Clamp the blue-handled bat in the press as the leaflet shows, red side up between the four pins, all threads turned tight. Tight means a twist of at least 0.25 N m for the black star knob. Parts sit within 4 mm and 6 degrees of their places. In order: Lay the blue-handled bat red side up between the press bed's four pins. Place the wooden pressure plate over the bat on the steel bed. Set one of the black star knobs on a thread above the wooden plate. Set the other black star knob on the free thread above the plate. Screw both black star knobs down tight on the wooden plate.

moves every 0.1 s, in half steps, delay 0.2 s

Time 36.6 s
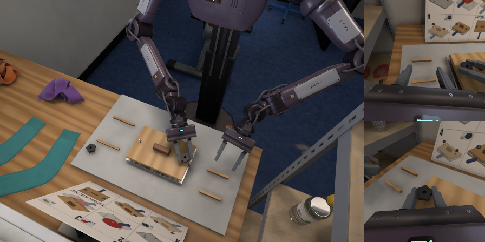C558 R513707336519554418403499477036e464654460 L547696327456559433416500554059e647618385

hold
R501498504500498500520
hold
hold
hold
hold
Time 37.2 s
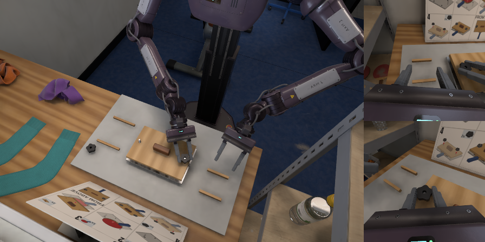C558 R513708336519554418403499477036e464654459 L547696327456559433416500554059e647618385

hold
R496496501
R496490501
R498482502
R496474503498502500500
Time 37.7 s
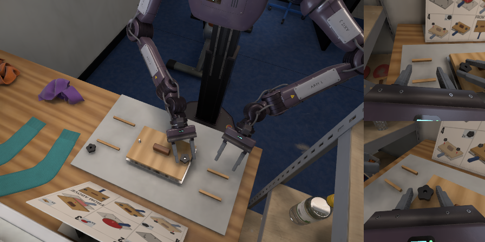C558 R513708336520554418403499476056e464654459 L547697327456559433416500554059e647618385

R487468506498506500500
R473466509500508500500
R456464510500512500500
R440466512500516500500e483496524
R425476516500520500500
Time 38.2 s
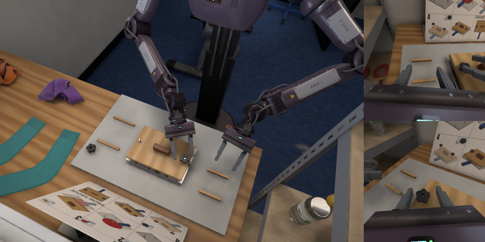C558 R510701336517554417402499480056e461653462 L547696327456559433416499554059e647618385

R411484521500524500500
R400490523500524500500
R396496525500522500500
R394498524500522500500
R394498524500522500500e480488530
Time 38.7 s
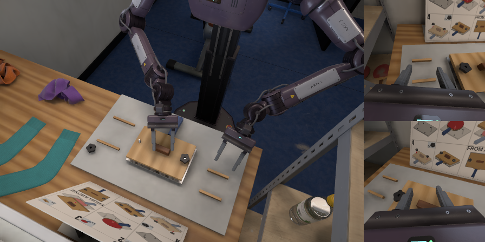C558 R488696341501554416400499499056e454651470 L547696327456559433416500554059e646618385

R394500524500522500500
R394500524500524500500
R394498526500524500500
R394498526500522500500
R396504525500522500500
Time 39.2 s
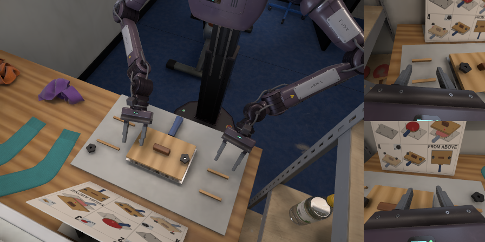C558 R459696348483555418402500520056e447647479 L547696327456559433416500554059e646618385

R400510525500524500500
R406516524500524500500e499500506
R417522521500520500500e504506501
R433526517500518500500
R448528515500516500500
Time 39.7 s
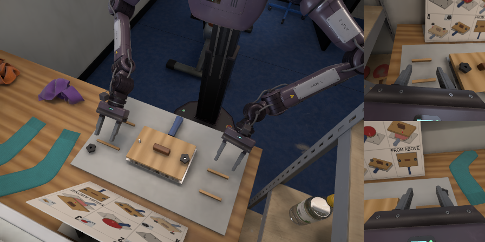C558 R431698354466555424409500541056e444643484 L547696327456559433416500554059e646618385

R462524511500512500500
R477518509502508500500
R489510507500506500500
R497504504
hold
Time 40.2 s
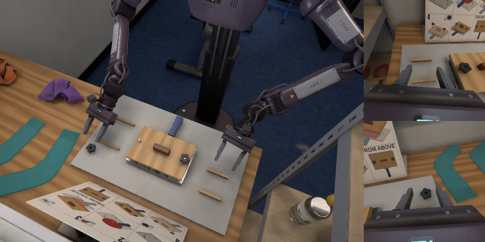C558 R418705357457555429415500552056e445645482 L547696327456559432416500554059e647618385

hold
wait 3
R500498500
hold
hold
hold
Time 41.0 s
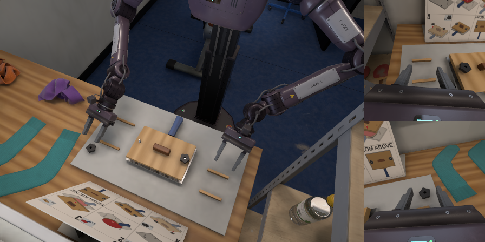C558 R417706358456555429415500553056e445645482 L547696327456559432416500554059e647618385

R500506498
R497514494
R493526489502500502500
R492536487
R492542485
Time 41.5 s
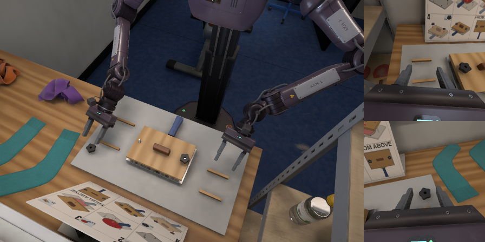C558 R416708356455555429415500553056e446646481 L547696327456559432416500554059e647618385

R492540485
R492532487500502500500
R495524491
R497514496
R498508500
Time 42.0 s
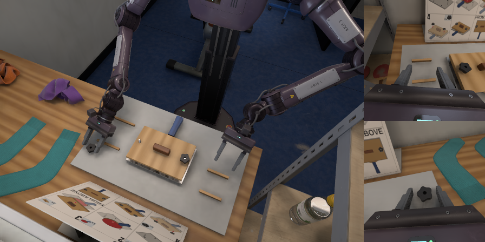C558 R414719352455555430416499554056e450649472 L547696327456559433416500554059e647618385

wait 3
R500498502
R500498502500500500460
R500498502500500500460
R500498502500500500460
hold
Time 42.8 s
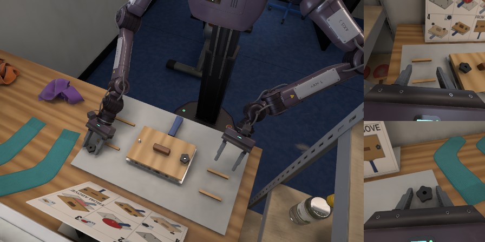C558 R414720351455555430416499554056e451649470 L547696327456559432416500554059e647618385

R500498502500500500460
hold
hold
R502492502
R502484502
R504472503498498500500
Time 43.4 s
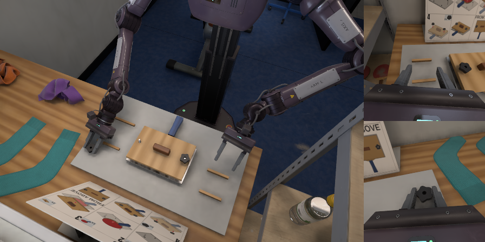C558 R414720351455556430416499554037e451649469 L547696327456559432416500554059e647618385

R510462503500496500500
R518448504500494500500
R526440503500492500500
R536438505500486500500
R548442504500480500500
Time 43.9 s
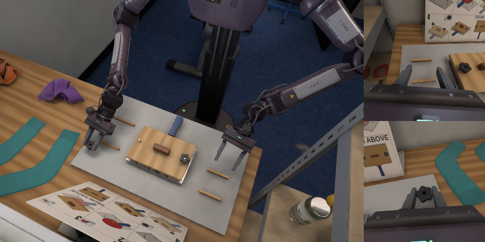C558 R416712351457555429414499552037e448647474 L547696327456559433416500554059e647618385

R556452505500476500500e486486526
R564464504500472500500
R572480507500468500500
R576490508498466500500
R576496508498464498500
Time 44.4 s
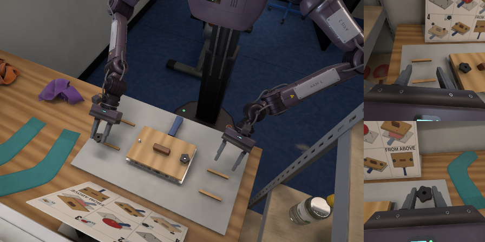C558 R429698352471556422406499534037e442642482 L547696327456559432416500554059e647618385

R578498508500464498500
R574500508500466500500
R571502509500468500500
R563506510500472500500
R556508507500476500500
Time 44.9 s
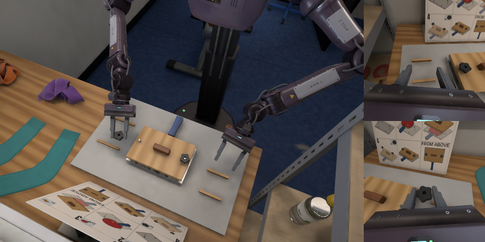C558 R450697353498555417400499502037e440639485 L547696327456559432416500554059e646618385

R546512506500480500500
R535514507500484500500
R526512505500488500500
R518512504500494500500
R512508504500496500500
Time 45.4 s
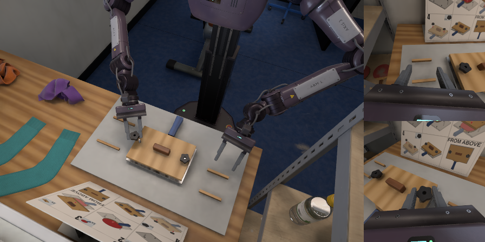C558 R464700355515555418402499481037e439639484 L547696327456559432416500554059e646618385

R506504503
R502500502
hold
hold
R502500502
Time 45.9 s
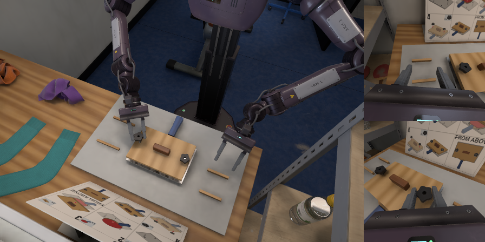C558 R467703355519556419403499477037e440640483 L547696327456559432416500554059e646618385

R502502502
R502506502
R500508502
R500510502
R502510502
R502510502
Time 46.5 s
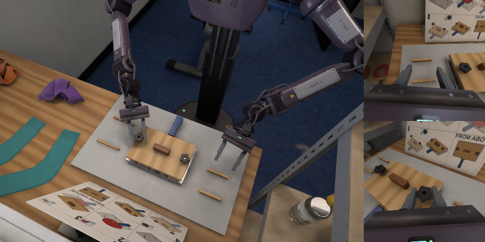C558 R467704355518556419403499477037e441640483 L547696327456559432416500554059e646618385

R502510502
R502510502
R502510502
R502508502
hold
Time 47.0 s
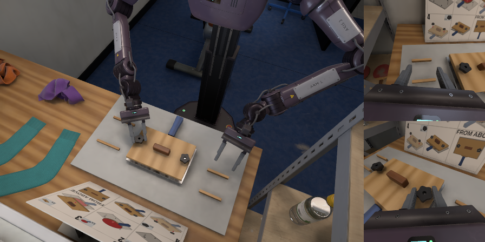C558 R467707355518556419403499477037e442641482 L547696327456559432416500554059e646618385

R502498502
hold
hold
hold
hold
hold
R502498502500500500519
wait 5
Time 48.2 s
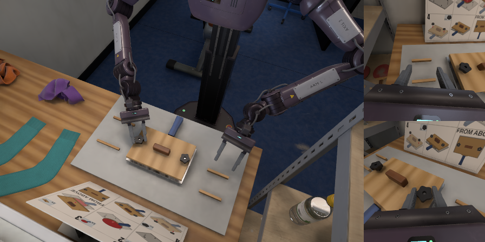C558 R467708355518556419403499477039e442642482 L547696327456559432416500554059e647618385

R500498502
R500498502502500500500 L496500503500502498500
R500500502506500501500 L489500505503506496497
R500500502512500504500 L479500505505510495500
R502500502516500504500 L471502508507514493500
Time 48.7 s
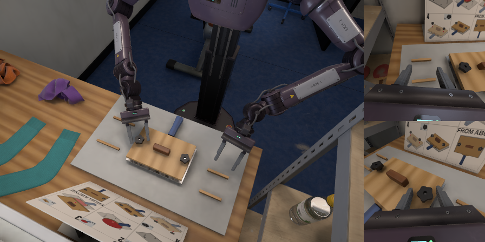C558 R467708355518557420403500477056e442642482 L546697328456560433417500555059e646618385

R500498502522500505500 L464502511509518489500
R499500504528498506500 L456504512512522487500
R499498504531498506500 L450504514514524486500
R501500504533500508500 L446504515514526484500
R501500504533502508500 L445504517515528482500
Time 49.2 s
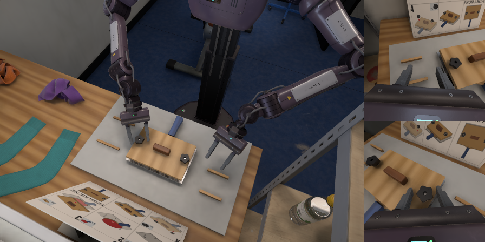C558 R467709356516572433403500477056e440640476 L537698330452569446427502568056e642619381

R499500506533506506500 L447504517515528482500
R499498506534508504500 L449506518516526482497
R499500506534510504500 L452506516516522482500
R499502504532514504500 L458504515516516482500
R499502506530518504500 L464506513516510482500
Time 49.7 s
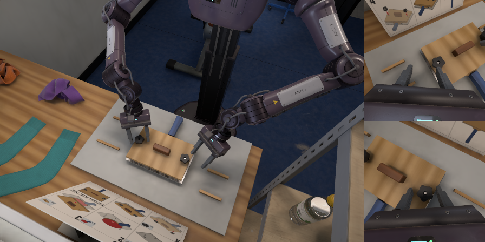C558 R467709356509590458402501481056e442639461 L522700334454583469447502585056e628620373

R499500506530518502500 L472508512517504480500
R501500506530518502500 L478510511517496478500
R501500506528518504500 L485510508517488476500
R501500506524516503500 L491512507515484476500
R501498506520514503500 L493512507515482476500
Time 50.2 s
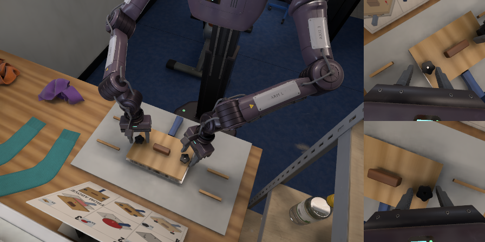C558 R466710357503599484400502498056e449637444 L514703336470594485450498587053e608620367

R501498506516510502500 L497516510515482478500
R501498506510506501500 L497514508513484479500
R501498504506504501500 L499516506513486481500
L499514506510488485500
L503512506506492489500
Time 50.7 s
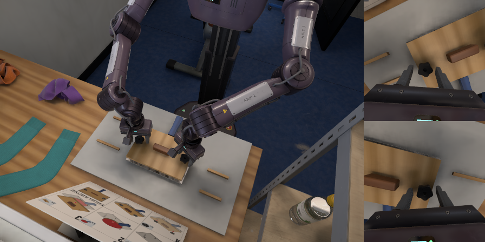C558 R466710358500600499400500509056e456632432 L512707338492600495436498577053e586620367

L505508505503494492500
L504504503
hold
L504500503500500500500
hold
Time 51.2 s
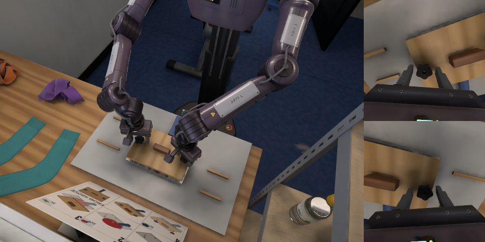C558 R466710358500600499400500509056e457632431 L512710338500600500432500573053e576619369

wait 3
L504498503
hold
hold
R501496504500500500491 L504498503500492500493
L503498504500454500500
R502498502 L503498504500414500500
L502498502500398500500
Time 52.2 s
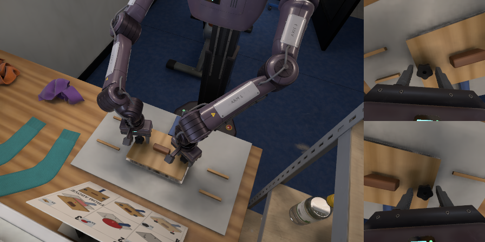C558 R466710358500600499400500509056e457632431 L512710338500600500430500571053e576619369

R502498502 L502498502500394500500
L503498504500392500500
L501498504500394500500
L502498502500394500500
L502498502500392500500
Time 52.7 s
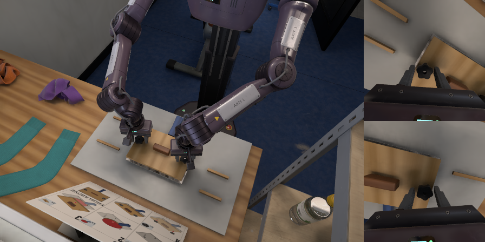C558 R466710358500600500400500509047e457632431 L512710338500600500401500487046e577623371

L501498504500392500500
L501498504500400500500
L503500504500438500500
L504498503
hold
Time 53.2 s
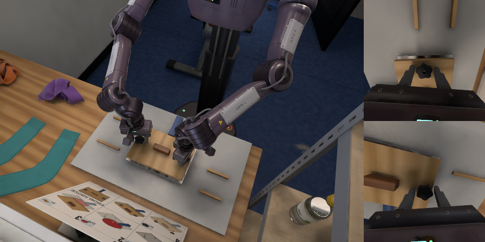C558 R466710358500600499400500509047e457632431 L512710338500600500457500410046e576628374

R500498502500500500486 L502498502500500500486
hold
hold
hold
hold
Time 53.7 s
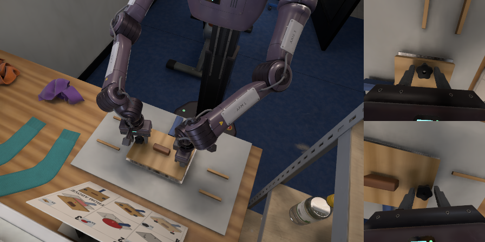C558 R466710358500600500400500509047e457632431 L512710338500600500466500406046e576628374

hold
R502496502500508500500 L504498503500506500500
R502496502500546500500 L504498503500528500500
R502496502500588500500 L504498503500550500500
R502496502500606500500 L504498503500562500500
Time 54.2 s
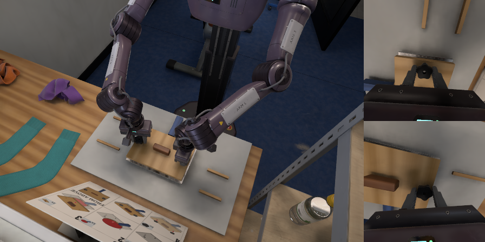C558 R466710358500600500401500511037e457632431 L512710338500600500464500407036e576628374

R502496502500608500500e520514499 L504498503500564500500
R502496502500610500500 L504498503500564500500
R502496502500610500500 L504498503500564500500
R502496502500608500500 L504498503500564500500
R502496502500610500500 L504498503500564500500
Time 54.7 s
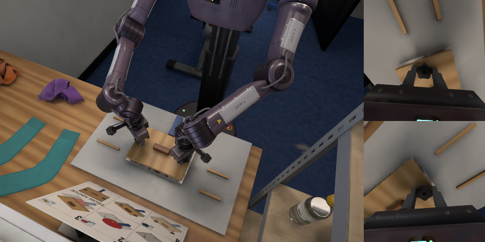C558 R466710358500600500451500587037e460636432 L512710338500600500421500439036e576626373

R502496502500610500500 L504498503498564500500
R502496502500610500500 L504498503498564500500
R502496502500610500500e527514497 L504498503500564500500
R504496501500608500500e536520501 L504498503500562500500
R504496499500608500500e553532509 L504498503500564500500
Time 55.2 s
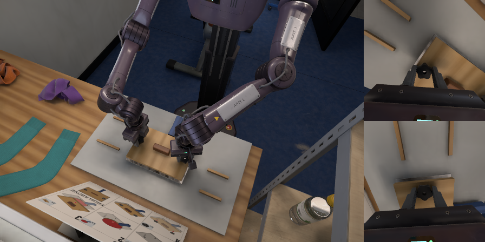C558 R466710358500600500550500586037e465640433 L512710338500600500400500496036e576623371

R504496501500610500500e562538520 L504498503500564500500
R502496500500610500500 L504498503500564500500
R502496502500610500500 L503498504500564500500
R502496502500610500500 L504498503500564500500
R502496500500610500500 L504498503500564500500
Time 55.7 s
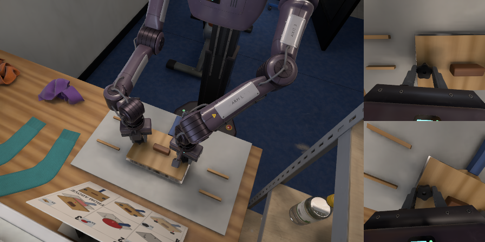C558 R466710358500600501600500501037e478649438 L512710338500600500416500554036e576620370

R502496500498608500500 L504498503500564500500
R502496500498608500500 L504498503500564500500
R502496502500608500500 L504498503500564500500
R502496502500608500500 L504498503500564500500
R502496502500610500500 L504498503500564500500
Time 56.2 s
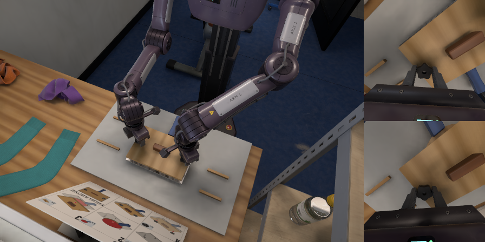C558 R466710358500600501551500414037e485654444 L512710338500600500462500592036e575617369

R502496502500602500510 L504498503500558500510
R502496502500562500500 L504498503500536500500
R502496502500520500500
hold
hold
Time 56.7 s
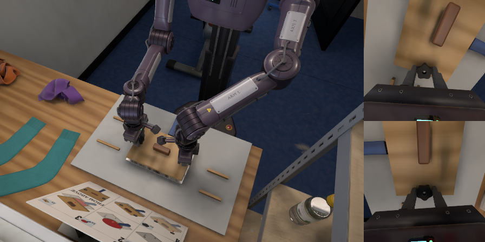C558 R466710358501600500465500406037e487655446 L512710338500600500513500599036e575614367

hold
hold
hold
hold
hold
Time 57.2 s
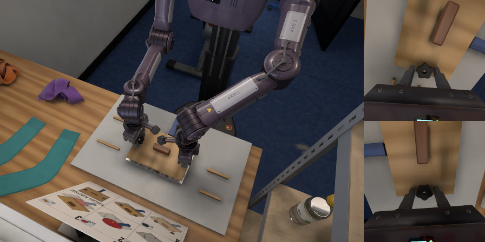C558 R466710358501600500464500407047e487655446 L512710338500600500513500599046e575614367

hold
R502498502500458500500 L501498504500454500500
R502498502500418500500 L501496504500408500500
R500498502500402500500 L504498503500394498500
R500500502500400500500e484488480 L504500503500392498500
R501500504500402500500 L502498502498390500500
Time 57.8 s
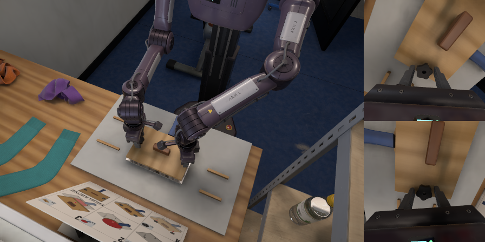C558 R466710358501600500494500400047e487655446 L512710338499600500479500598046e575616368

R502498502500402500500 L502498502498392500500
R502498502500402500500e479482475 L502498502500392500500
R500498502500404498500 L501498504500392500500
R499498504500402498500 L501498504500392500500
R502496502500402500500 L501498504500392500500
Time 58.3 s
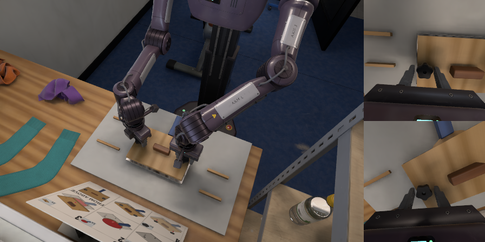C558 R466710358500600500577500437047e483653442 L512710338500600500405500533046e576621370

R502496502500402500500 L502498502500392500500
R501498504500402500500e478482481 L502498502500392500500
R499498504500404500500e487490490 L501498504500392500500
R501498504500404500500e493492493 L501498504500390500500
R502496502500402500500e495494493 L501498504500390500500
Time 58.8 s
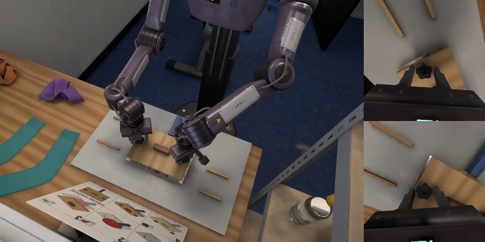C558 R466710358500600500597500526047e478649438 L512710338500600500423500436046e576625372

R502498502500400500500e495494493 L504498503500392498500
R502496502500400500500e495494495 L504498503500392498500
R502496502500402500500e496496497 L502498502500392500500
R502498502500402500500e496496497 L501498504498392500500
R504498503500402500500e493496495 L501498504498392500500
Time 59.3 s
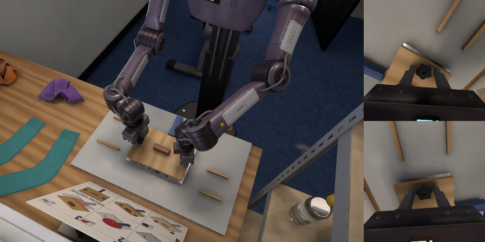C558 R466710358500600500537500593047e477648437 L512710338500600500516500401046e576630375

R501498504500402500500e494496497 L502498502500392500500
R502496502500400500500e496496497 L502498502500390500500
R502496502500400500500e494496497 L501498504500390500500
R502498502498400500500e493496495 L501498504500392500500
R502498502498402500500e494496497 L502498502498392500500e493522521
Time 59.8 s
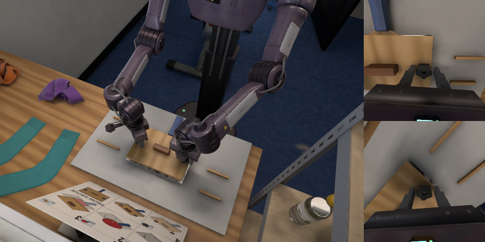C558 R466710358500600500447500585047e478648438 L512710338500600500593500464046e575634379

R501496504500402500500e497496496 L500498502498392502500e491536539
R501496504500400500500e495494493 L499498504500392502500e488550559
R502498502500408500500e493494493 L503498504500400500500e489550567
R502498502500444500500 L505498505500438498500
R501496504500480500500 L504498503498478500500
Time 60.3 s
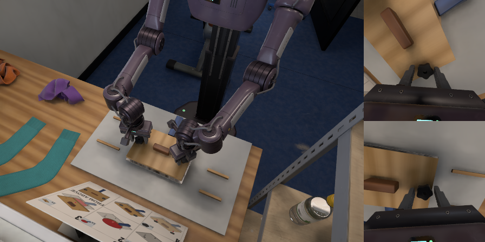C558 R466710358500600500400500507047e477649437 L512710338499600500579500561046e573643389

hold
R502498502500500500486 L502498502500502500486
hold
hold
hold
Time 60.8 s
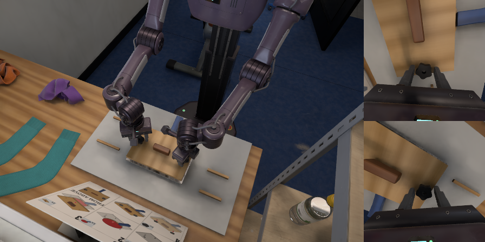C558 R466710358500600500402500481047e477648437 L512710338500600501559500581046e573647395

hold
hold
R502496502500508500500 L501498504500508500500
R502498502500542500500 L501498504500546500500
R502498502500578500500 L501498504500586500500
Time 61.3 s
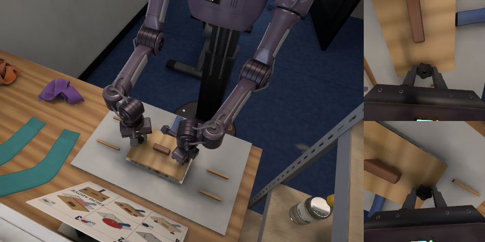C558 R466710358500600500402500481037e477648437 L512710338500600500559500581036e573647395

R502498502500596500500 L501498504500606500500
R502496502500600500500 L501498504500610500500
R502496502500600500500 L501498504500610500500
R502496502500598500500 L503498504500608500500
R502498502500598502500 L503498504500608500500
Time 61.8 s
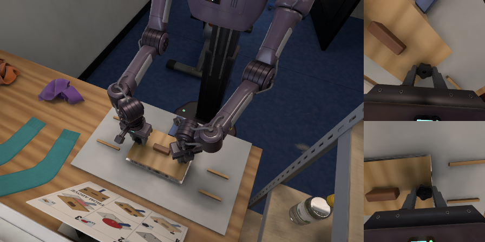C558 R466710358500600500412500548037e482652441 L512710338500600500598500519036e573642388

R502498502500598502500 L503498504500608500500
R502498502500598500500 L503498504500610500500
R504498503500598500500 L503498504500608500500
R504498503500598500500 L503498504500608500500
R504498503500598500500 L504498503500608500500
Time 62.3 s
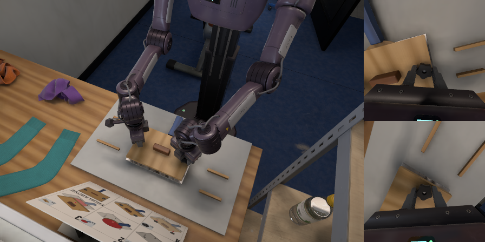C558 R466710358500600500487500599037e485655445 L512710338500600500566500425036e575636381

R504498503500598500500 L504498503500608500500
R504496503500598500500 L504498503500608500500
R504496503500598500500 L504498503500610500500
R504498503500598500500 L504498503500608500500
R502498502500598500500 L504498503500608500500
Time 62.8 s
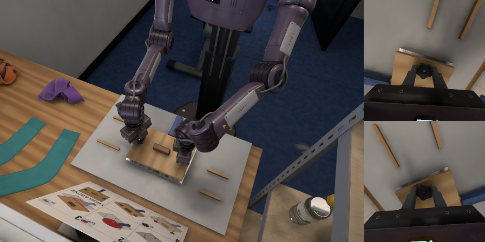C558 R466710358499600500573500569037e487656447 L512710338500600500470500405036e576632377

R502498502500598500500 L504498503500608500500
R502498502500598500500 L504498503500610500500
R502498502500598500500 L504498501500610500500
R502498502500598500500e505486474 L504498501500608500500
R502498502500598500500 L504498501498608500500
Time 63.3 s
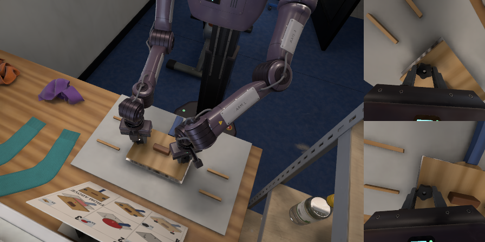C558 R466710358500600500598500482037e488656446 L512710338500600500403500478036e576627374

R502498502500598500500 L502498500498608500500
R502498502500598500500 L502498502500608500500
R502498502500598500500 L502498502500608500500
R502498502500598500500 L502498502500608502500
R502498502500598500500 L502498502500608502500
